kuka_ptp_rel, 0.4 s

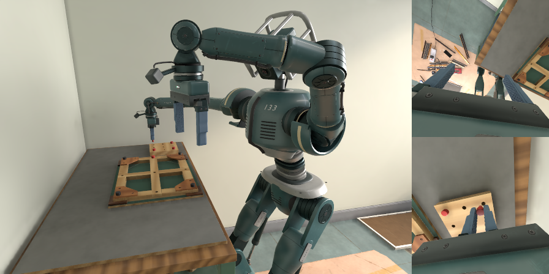R joints 66 85 -66 50 -91 88 -20, 328 -726 87, 0 0 -100, -26 -97 0, 16. L joints 137 29 -124 68 -51 99 -151, 511 234 366, 0 0 -100, 0 -100 0, 110. Torso joints 381. Base. Camera 752 777 529, -44 -85 -28, -88 47 -1

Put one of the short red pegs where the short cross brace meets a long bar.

R: PTP_REL {A1 1.45, A2 -1.01, A3 1.98, A4 12.76, A5 -2.12, A6 3.31, A7 13.61}
R: GRIP(0.3)
